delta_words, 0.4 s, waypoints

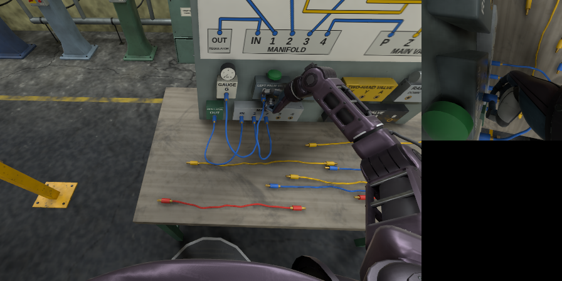R 179 458 494, -75 32 58, 25 95 -20, 3, tips 10 29 89, 15 51 93, 5 37 53, -8 35 48, -18 35 43. Base. Head 2 56. Camera 1446, 0 83 56, 100 0 0

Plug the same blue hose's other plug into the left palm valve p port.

R left 1 down 2 near 6 tipaway 3 close 3t509523485i506475480m500500500r500499500l501499500 B500500500
